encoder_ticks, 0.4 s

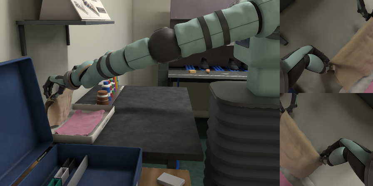R joints 55 18 -34 45 23 -22 32, 734 -121 150, 52 14 -84, 81 22 54, 0, tips 14 33 105, 20 43 106, 3 42 104. L joints 73 22 -84 38 3 -16 100, 739 84 150, 52 -15 -84, -81 23 -54, 0, tips 14 -35 103, 16 -47 105, 4 -45 104. Torso joints 362. Base. Camera 311 948 413, 12 -96 -26, -99 -12 0
2679,2254,1666,2565,2315,1800,2412,0,14,33,105,20,43,106,3,42,104,2876,2294,1092,2486,2084,1865,3184,0,14,-35,103,16,-47,105,4,-45,104,362,0,0,2048

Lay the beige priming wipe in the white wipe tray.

2608,2265,1667,2667,2349,1668,2438,0,15,53,96,16,30,100,4,38,102,2881,2335,995,2607,2261,1787,3145,0,15,-50,96,17,-34,99,4,-40,102,362,0,0,2048
